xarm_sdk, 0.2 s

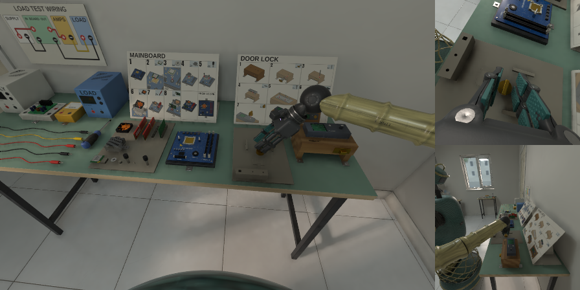R 689 -67 856, -6 57 -82, 100 10 0, 30. Camera 133 13 1342, 73 12 -68, 16 -99 0
arm.set_servo_cartesian([689.0, -66.5, 856.0, -179.8, -35.1, 95.4])
arm.set_gripper_position(225)

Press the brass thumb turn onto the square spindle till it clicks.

arm.set_servo_cartesian([688.7, -63.9, 852.8, -179.9, -35.1, 95.4])
